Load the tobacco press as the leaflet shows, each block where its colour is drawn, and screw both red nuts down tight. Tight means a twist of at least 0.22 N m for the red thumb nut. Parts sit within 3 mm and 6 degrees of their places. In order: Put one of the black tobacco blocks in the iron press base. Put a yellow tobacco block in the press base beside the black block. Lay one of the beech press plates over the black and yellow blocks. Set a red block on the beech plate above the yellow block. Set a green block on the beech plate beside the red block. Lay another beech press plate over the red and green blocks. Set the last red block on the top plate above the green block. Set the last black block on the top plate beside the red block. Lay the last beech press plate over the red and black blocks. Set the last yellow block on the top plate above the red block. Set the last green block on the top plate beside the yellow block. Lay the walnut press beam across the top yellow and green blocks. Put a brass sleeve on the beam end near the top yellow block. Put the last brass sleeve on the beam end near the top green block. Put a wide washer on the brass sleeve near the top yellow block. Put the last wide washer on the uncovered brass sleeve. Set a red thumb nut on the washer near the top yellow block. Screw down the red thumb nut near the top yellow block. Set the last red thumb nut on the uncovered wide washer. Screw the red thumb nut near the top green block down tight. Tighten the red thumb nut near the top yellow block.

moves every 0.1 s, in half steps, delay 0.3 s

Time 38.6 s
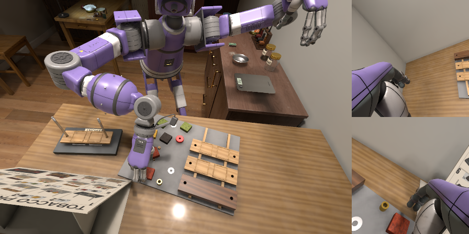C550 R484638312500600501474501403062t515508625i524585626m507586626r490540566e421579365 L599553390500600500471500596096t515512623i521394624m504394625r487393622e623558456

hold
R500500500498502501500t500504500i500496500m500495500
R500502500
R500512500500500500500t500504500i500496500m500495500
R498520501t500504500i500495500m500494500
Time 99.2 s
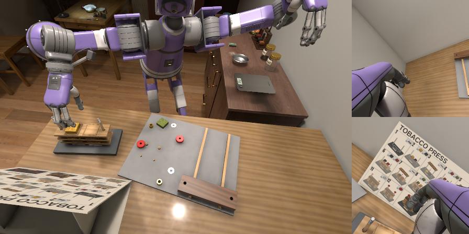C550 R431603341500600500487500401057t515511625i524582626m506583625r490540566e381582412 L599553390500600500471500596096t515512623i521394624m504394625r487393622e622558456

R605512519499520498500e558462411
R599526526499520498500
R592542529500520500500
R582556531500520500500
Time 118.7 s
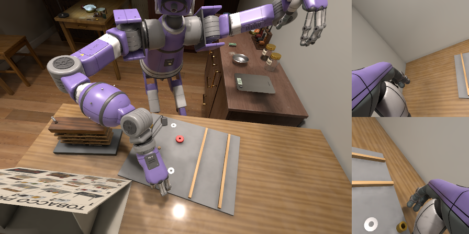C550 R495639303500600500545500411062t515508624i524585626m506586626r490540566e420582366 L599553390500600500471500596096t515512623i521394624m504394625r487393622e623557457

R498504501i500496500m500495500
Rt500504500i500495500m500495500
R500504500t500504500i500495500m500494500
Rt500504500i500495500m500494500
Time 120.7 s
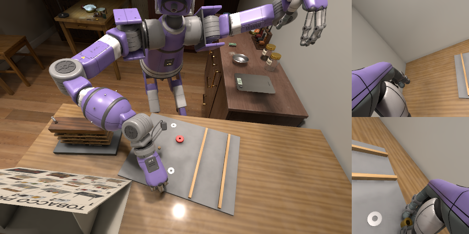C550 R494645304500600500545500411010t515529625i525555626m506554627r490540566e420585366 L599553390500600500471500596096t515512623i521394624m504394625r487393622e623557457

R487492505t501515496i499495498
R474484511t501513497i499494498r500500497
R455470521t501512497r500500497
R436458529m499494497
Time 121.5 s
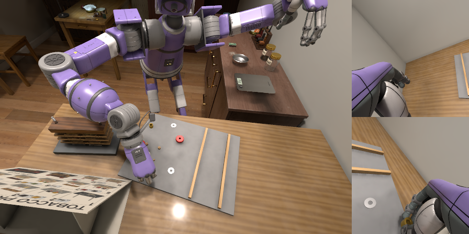C550 R483637308500600499545499411009t516532624i524556626m506555625r490540561e411582371 L599553390500600500471500596096t515512623i521394624m504394625r487393622e623557457

R419446535
R419446535t500511497r500501498
R419446535
R419448535
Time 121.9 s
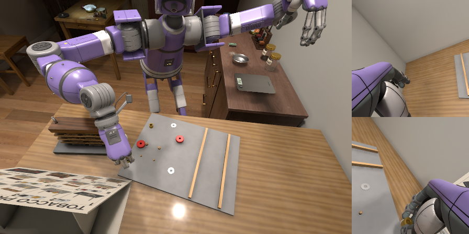C550 R463624317500600499545499411008t516532624i524556626m506555625r490541557e394579388 L599553390500600500471500596096t515512623i521394624m504394625r487393622e623557457

R418446536
R418448536
R414452538e473512561
R412460539e476518557
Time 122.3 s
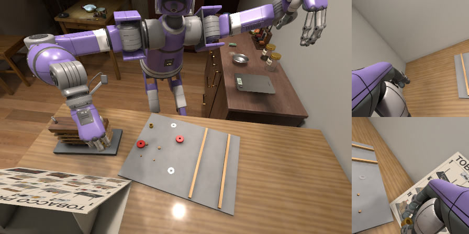C550 R448614324500600499545499411008t515532624i524556626m506555625r490542556e387579398 L599553390500600500471500596096t515512623i521394624m504394625r487393622e623557457

R411468541e480520556
R411474541e484518554
R408482540e490520554
R408490540e494520548
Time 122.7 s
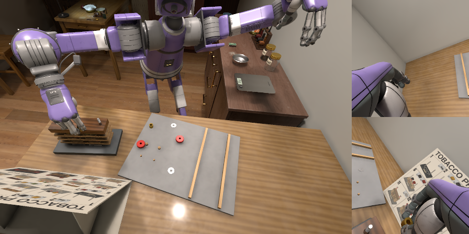C550 R429604333500600499545499411008t515532624i524556626m506555625r490542556e381582412 L599553390500600500471500596096t515512623i521394624m504394625r487393622e622558456

R414500538e495520545
R425508533e497520540
R453520522e499514529
R482526508
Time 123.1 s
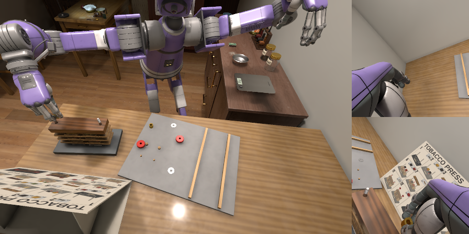C550 R407601343500600499545499411008t515532624i524556626m506555625r490542556e379587427 L598553390500600500471500596096t515512623i521394624m504394625r487393622e622557457

R496520502
hold
hold
hold
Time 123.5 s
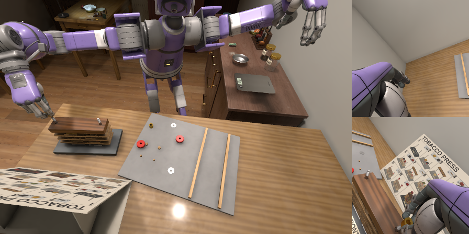C550 R401606345500600500545500411008t515532624i524556626m506555625r490542556e378589431 L599553390500600500471500596096t515512623i521394624m504394625r487393622e622557457

R501500497501500497500
R500502496500500496500
R500504496500500496500
R502506499
R502506499
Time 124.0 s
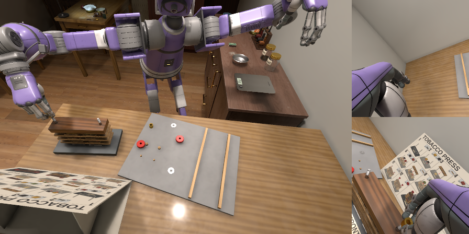C550 R401606345502600500545499411008t515532624i524556626m506555625r490542556e378589431 L599553390500600500471500596096t515512623i521394624m504394625r487393622e622557457

R500508500t499511496i498493497m500495498r500501500
R500508500
R500506500
R500506500
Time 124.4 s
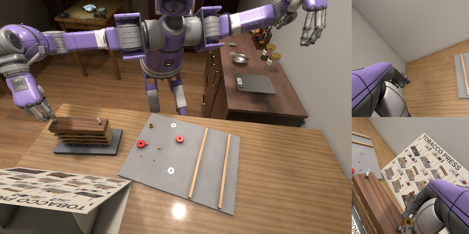C550 R401607345503600500545499411008t515532624i524556626m506555625r490542556e378589431 L599553390500600500471500596096t515512623i521394624m504394625r487393622e622557457

R500508500
R500510500
R500510500
R500512500t502512497i499494498
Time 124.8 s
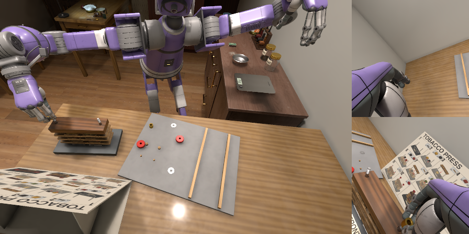C550 R401609345503600500545499411008t514531624i524555625m506555626r490543556e378590432 L599553390500600500471500596096t515512623i521394624m504394625r487393622e622557457

R500512500
R500512500
R500510500
R500510500
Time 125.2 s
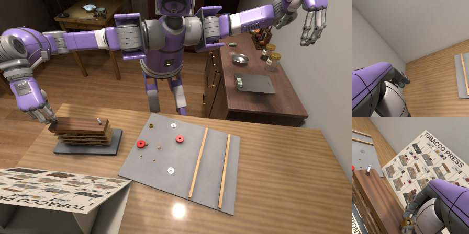C550 R401611345503600500545499411008t515532624i524555625m506555626r490543556e378590433 L599553390500600500471500596096t515512623i521394624m504394625r487393622e622557457

R500510500
R500510500
R500510500
R500508500
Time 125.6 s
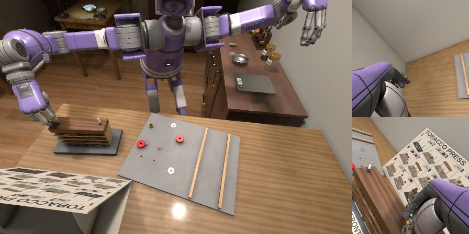C550 R401613345503600500545499411008t515532624i524555625m506555626r490543556e378590434 L599553390500600500471500596096t515512623i521394624m504394625r487393622e622557457

hold
hold
Rt501508498i498495498m500496498
R500498500t500503499i499498499m500498499
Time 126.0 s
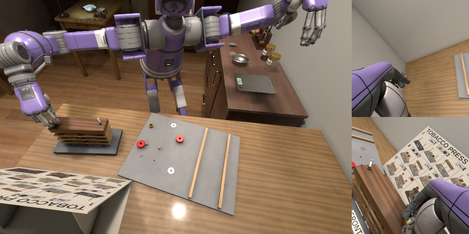C550 R401615345503600500545499411008t515532624i524555625m506555626r490543556e378590434 L599553390500600500471500596096t515512623i521394624m504394625r487393622e622557457

Rt500499500i500501500m500501500
Rt500499500m500502500
R500498500t500499500i500502500m500502500
R500494500t500498500i500502500m500503500
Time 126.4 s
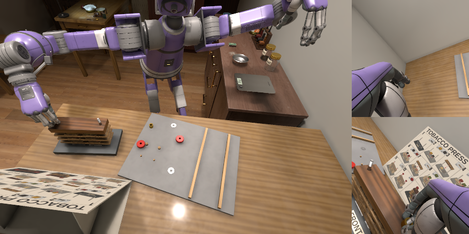C550 R401615345503600500545499411010t515530624i524556625m506555626r490543556e378590434 L599553390500600500471500596096t515512623i521394624m504394625r487393622e622557457

R500484500t500494500i500508500m500507500r500499502
R503474501500498500500t500490500i500514500m500514500r500499505
R521456504500494500500t500491500i500513500m500513500r500497506
R543444510500488500500t500495500r500498507e501498476
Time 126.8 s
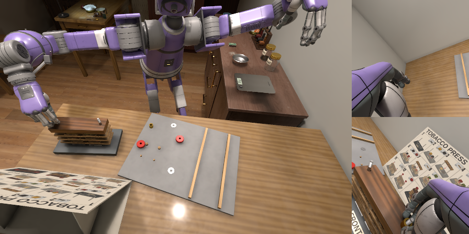C550 R401614345503600500545499411014t515529624i524558626m506558626r490543556e378590434 L599553390500600500471500596096t515512623i521394624m504394625r487393622e622557457

R570460519500482500500t501500500i499503500r500499505
R592484523500476500500t500501500r500500504
R601498525501474502500
R604500526500472500500
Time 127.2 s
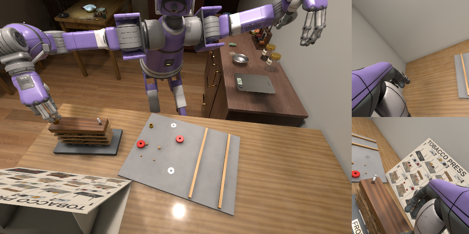C550 R408604346503600500550499414037t515520624i524572626m506572626r490540563e378589431 L599553390500600500471500596096t515512623i521394624m504394625r487393622e622557457

R601502525500472500500e503494471
R599504526500472500500
R601512525500470500500m501500500
R597524525500472500500
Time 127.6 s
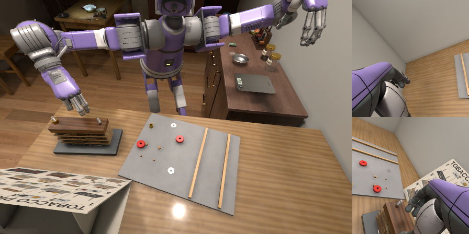C550 R432604353501600500568499427037t515521624i523572626m506572626r490540566e379587426 L599553390500600500471500596096t515512623i521394624m504394625r487393622e622557457

R592538523500472500500
R587550522499470498500
R579564519499472498500
R575570519500472500500
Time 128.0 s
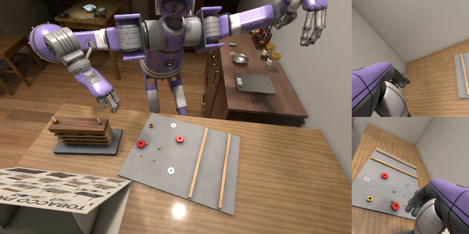C550 R453609358500600500582500443036t515521624i523572626m507572626r490540566e380584417 L599553390500600500471500596096t515512623i521394624m504394625r487393622e622557456

R570574519500472500500
R570576517500474500500
R564574515499476498500
R555570514499478498500e525500446
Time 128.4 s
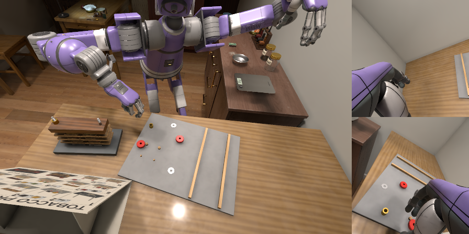C550 R468621362500600501592500460036t515521624i523572626m507572626r490540566e382582410 L599553390500600500471500596096t515512623i521394624m504394625r487393622e622557456

R532556509498486501500e518500465
R512540504
R503522501
R500506500499500498500
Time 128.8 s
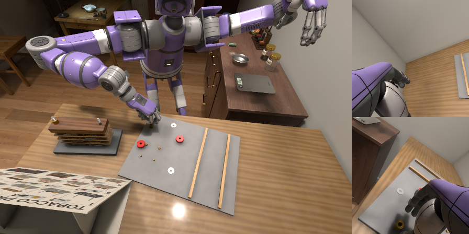C550 R481638365500600500597500477036t515521624i523572626m507572626r490540566e389582396 L599553390500600500471500596096t515512623i521394624m504394625r487393622e622557457

hold
hold
R499510498t500503500i500497500m500496500
R501520497t500505500i500495500m500494500
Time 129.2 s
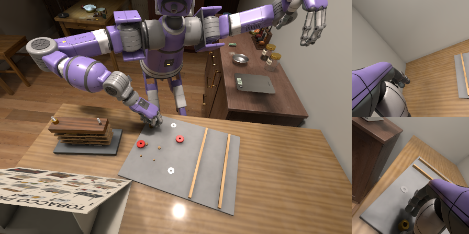C550 R481641366500600500597500477036t515521624i523572626m507572626r490540566e389582395 L599553390500600500471500596096t515512623i521394624m504394625r487393622e622557457

R501522497i500495500m500494500
R500516500t500504500i500494500m500494500
R500508500t500504500i500494500m500494500
R500504500t500504500i500494500m500494500
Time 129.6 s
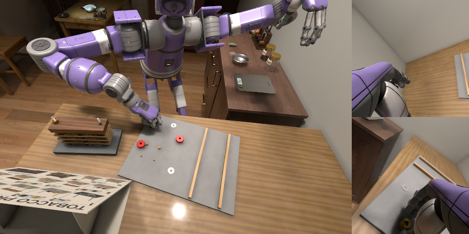C550 R482643365500600500597500477029t515524624i523569626m507568626r490540566e389583395 L599553390500600500471500596096t515512623i521394624m504394625r487393622e622557457

Rt500504500i500494500m500494499
Rt500504500i500494500m500494499
Rt500504500i500494500m500494500
Rt500499500i500494500m500495500
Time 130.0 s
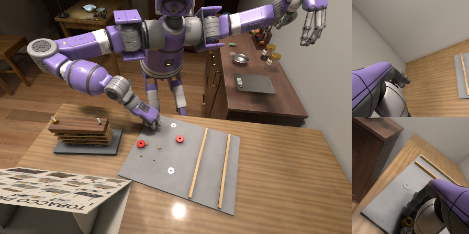C550 R482645365500600500597500477017t515529624i523561626m507560626r490540566e389583395 L599553390500600500471500596096t515512623i521394624m504394625r487393622e622557457

Rt500503499i500498499m499499499
R497498499500502500500t501509498i499497498m499499498r500500499
R492488497500506500500t501515496i499497498m499498498r500500497
R484474492500512500500i499495498m500496498
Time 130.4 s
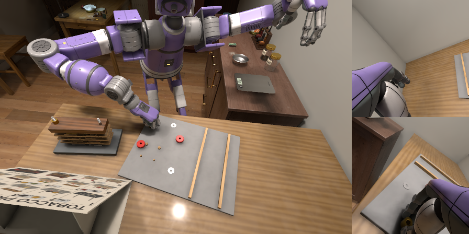C550 R482645365500600500597500477013t515528625i524556626m507556626r490540566e389583395 L599553390500600500471500596096t515512623i521394624m504394625r487393622e622557457

R468454485500522500500i499493498m500494498r500500497
R457436479500530500500r500500497
R449426476502534499500
R446422475502536499500r500500497
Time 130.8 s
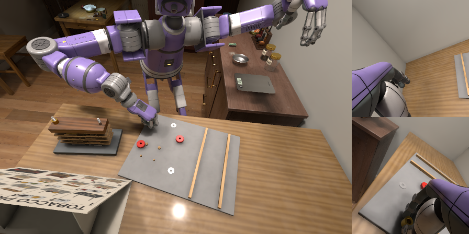C550 R478639363500600500595500468010t515532624i524558626m506557625r490540563e387583399 L599553390500600500471500596096t515512623i521394624m504394625r487393622e622557457

R445422473501536502500
R445420471501538502500r500501497
R445424473500538500500
R443426472500538500500
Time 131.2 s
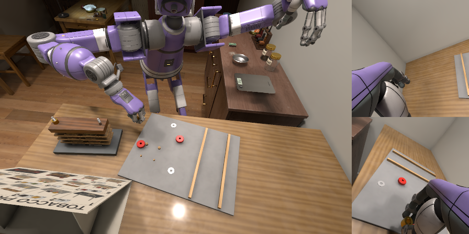C550 R466623358500600500583500444010t515532624i524557626m506556625r490540559e382582409 L599553390500600500471500596096t515512623i521394624m504394625r487393622e622557457

R438432470501536502500r500501498
R435442468501536502500e498504505
R432464467500534500500e497508508
R432486467498532501500e495508513
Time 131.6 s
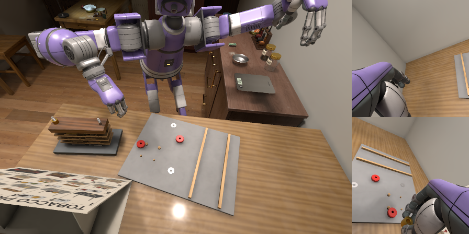C550 R455608352501600500566500425010t515532624i524557626m506556625r490541558e381582413 L599553390500600500471500596096t515512623i521394624m504394625r487393622e622557457

R454510478499520503500e493506516
R483526490501508502500e495506513
R497522497e497504508
Re497502503
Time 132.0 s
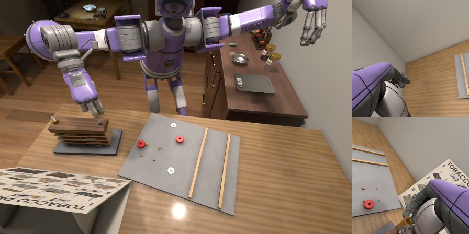C550 R441602346501600500546500411010t515532624i524557626m506556625r490542556e381583415 L598553390500600500471500596096t515512623i521394624m504394625r487393622e622558456

hold
Rt502511497i498492497r500501500
R502500499498500501500
R501502497495500498500
R499504498494500496500
